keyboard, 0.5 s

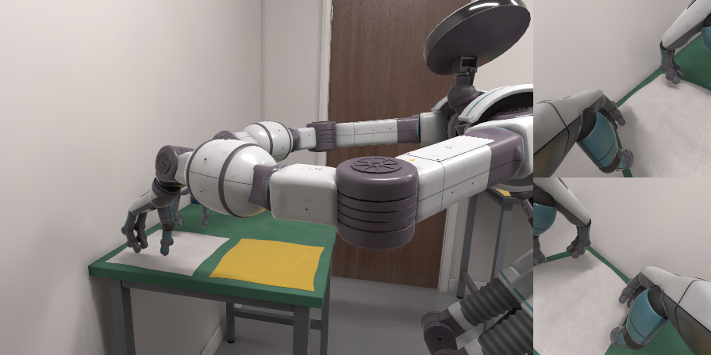R -229 360 1034, 1 100 -1, -100 1 7, 53, tips 21 21 153, 30 95 155, 5 95 154. L -289 360 840, 0 100 0, 91 0 -41, 53, tips 21 -22 153, 30 -95 154, 6 -95 154. Base. Camera 413, 0 21 98, 100 0 0

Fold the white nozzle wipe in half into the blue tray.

R> a2 f23 w1 L> a2 f24
